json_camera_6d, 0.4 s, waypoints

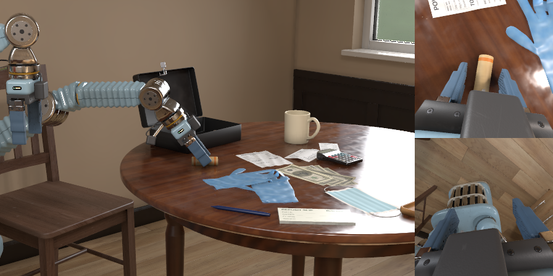R -393 -10 1448, -1 97 24, -7 24 -97, 94. L -7 53 1828, 60 77 21, 5 23 -97, 55. Camera 508, 1 -97 -24
{"right": {"position": [-0.393, -0.010, 1.448], "rotation": [0.998, 0.027, -0.062, -0.066, 0.235, -0.970], "gripper": 0.094}, "left": {"position": [-0.007, 0.053, 1.828], "rotation": [0.797, -0.595, -0.106, 0.046, 0.234, -0.971], "gripper": 0.055}}

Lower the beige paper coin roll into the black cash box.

{"right": {"position": [-0.393, -0.010, 1.448], "rotation": [0.998, 0.026, -0.062, -0.067, 0.235, -0.970], "gripper": 0.094}, "left": {"position": [-0.006, 0.055, 1.828], "rotation": [0.793, -0.600, -0.110, 0.045, 0.238, -0.970], "gripper": 0.015}}
